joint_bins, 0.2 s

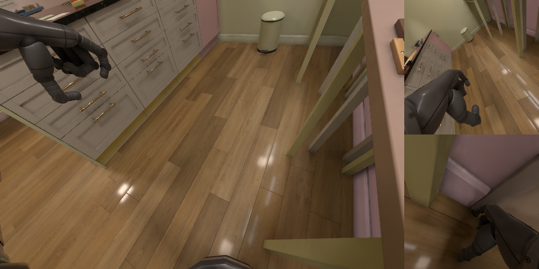R joints 36 20 -104 24 -149 35 2, 170 -402 19, 3 9 -100, -33 -94 -9, 73, tips 15 -12 123, 15 107 123, 7 44 74, -10 41 66, -21 39 59. L joints 117 69 -33 118 90 -111 38, 483 331 882, 0 0 -100, -99 11 0, 33, tips 16 -13 110, 16 -80 111, 6 -44 74, -10 -40 66, -21 -39 59. Torso joints 14. Base. Head 20 26. Camera 326 33 1017, 52 31 -79, 30 -94 -17

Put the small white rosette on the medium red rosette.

128 127 128 129 127 130 130 190 128 128 128 128 128 128 128 128 128 128 128 128 128 128 128 128 128 128 128 128 128 128 89 128 128 128 128 128 128 128 128 128 128 128 128 128 128 128 128 128 128 128 128 128
